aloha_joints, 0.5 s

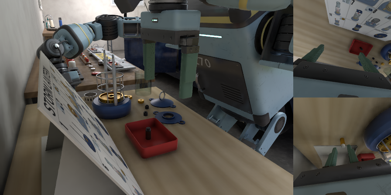R joints 122 30 -107 68 -52 69 101, 601 -138 59, -15 47 -87, -96 -29 0, 32. L joints 130 49 -79 107 -77 106 -119, 476 242 238, 0 0 -100, 0 -100 0, 110. Torso joints 372. Base. Camera 682 551 349, -44 -82 -36, -88 48 0
[2.275, 0.852, -1.373, 1.865, -1.347, 1.853, -2.084, 1.00, 2.130, 0.521, -1.861, 1.187, -0.912, 1.198, 1.762, 0.29, 0.372, 0.000, 0.000, 0.000]

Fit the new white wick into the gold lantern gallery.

[2.275, 0.852, -1.373, 1.865, -1.347, 1.853, -2.083, 1.00, 2.079, 0.505, -1.871, 1.198, -0.935, 1.138, 1.762, 0.29, 0.372, 0.000, 0.000, 0.000]
